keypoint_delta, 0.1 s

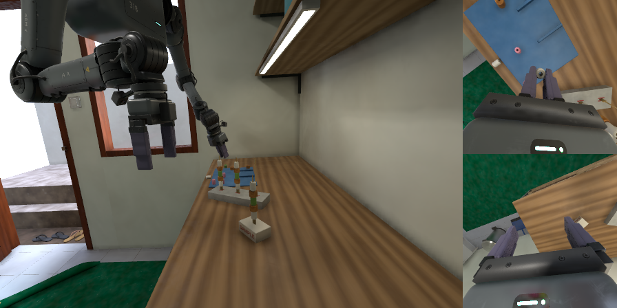R -164 96 447, 0 100 0, 20 0 98, 94. L -51 234 1060, 28 92 26, 69 0 -72, 18. Base. Camera 394, -1 21 98, 100 6 0

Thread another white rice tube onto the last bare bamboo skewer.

R500500500 L503478455498500503504500497
